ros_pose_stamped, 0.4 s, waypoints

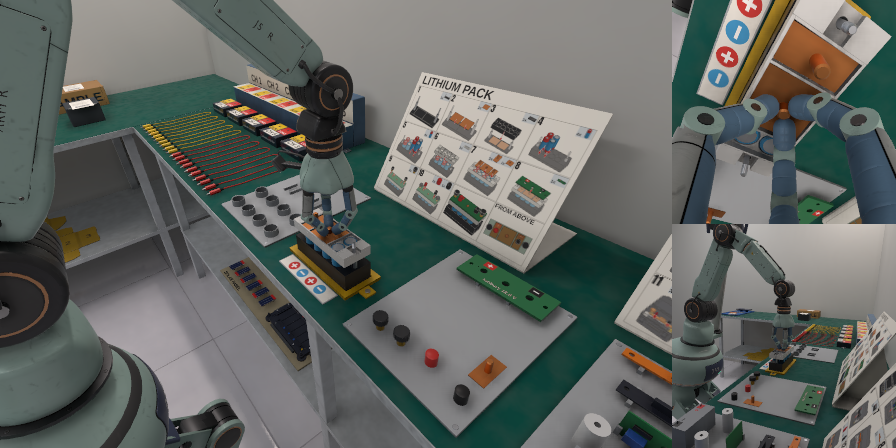R 403 -16 87, 0 2 -100, 100 0 0, 9, tips 0 -13 147, 11 6 147, -10 6 147. Base. Camera 73 -491 490, 48 67 -57, 79 -62 -5
pose: {position: {x: 0.4027, y: -0.0155, z: 0.0873}, orientation: {x: -0.708, y: -0.706, z: -0.007, w: 0.005}}
gripper: {position: 0.0094}
thumb: {thumb_x: 0.0000, thumb_y: -0.0131, thumb_z: 0.1470}
index: {index_x: 0.0110, index_y: 0.0064, index_z: 0.1469}
middle: {middle_x: -0.0105, middle_y: 0.0064, middle_z: 0.1466}
base: {forward: 0.0000, left: 0.0000, turn_left: 0.000}

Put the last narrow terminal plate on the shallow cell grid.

pose: {position: {x: 0.4027, y: -0.0157, z: 0.0876}, orientation: {x: -0.708, y: -0.706, z: -0.007, w: 0.005}}
gripper: {position: 0.0169}
thumb: {thumb_x: 0.0000, thumb_y: -0.0172, thumb_z: 0.1470}
index: {index_x: 0.0142, index_y: 0.0081, index_z: 0.1470}
middle: {middle_x: -0.0139, middle_y: 0.0079, middle_z: 0.1466}
